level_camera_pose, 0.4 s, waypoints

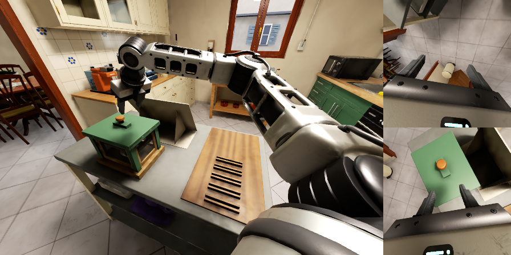R -228 202 438, -42 85 33, 60 -2 80, 58. L -488 150 -9, -31 93 21, 18 27 -95, 102. Base. Head -39 34. Camera 520, 0 56 83, 100 0 0
R443551360458585533560498580058 L378538248469593521518527405102 B500500500 E500500

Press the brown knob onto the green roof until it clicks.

R448548356459585532560498580058 E501500
